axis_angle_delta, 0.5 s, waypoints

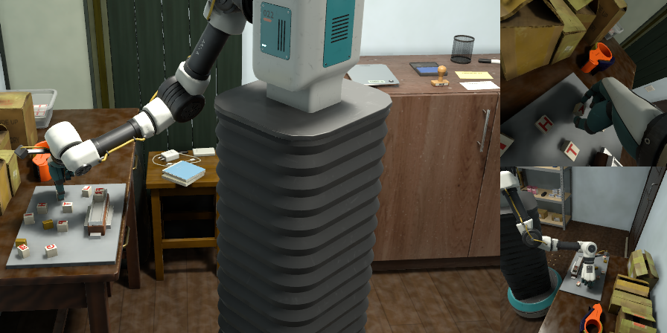R 322 -546 787, 1 0 -100, -39 -92 -1, 21, tips 15 22 124, 15 72 125, 6 44 74, -10 40 66, -21 39 59. Base. Camera 1103 974 1712, -62 -63 -46, -72 70 1

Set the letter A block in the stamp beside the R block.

position: -0.1 0.0 0.0; gripper: 1.4; thumb: 0.0 0.4 0.0; index: 0.0 -0.8 0.0; middle: 0.0 0.0 0.0; ring: 0.0 0.0 0.0; little: 0.0 0.0 0.0
base: 0.0 0.0 0.0
